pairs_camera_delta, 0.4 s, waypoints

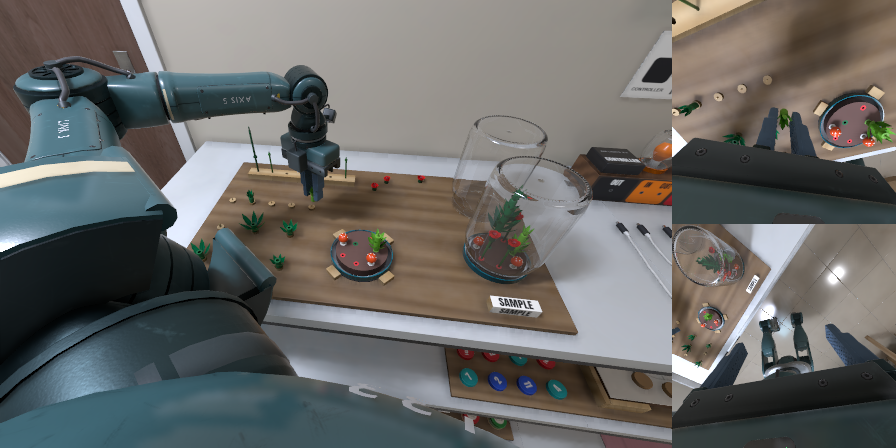R 334 -64 99, 0 72 70, 68 51 -52, 110. L -48 -68 614, 1 71 70, 78 44 -45, 18. Base. Head 47 44. Camera 1296, 0 -72 -70

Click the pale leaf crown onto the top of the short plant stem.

R: position x=+0 y=+0 z=+0 | L: position x=+97 y=+35 z=-81 rotation rx=-0.3 ry=+0.0 rz=-0.1 grip=-4 | base forward=+0 left=+0 turn_left=+0.0
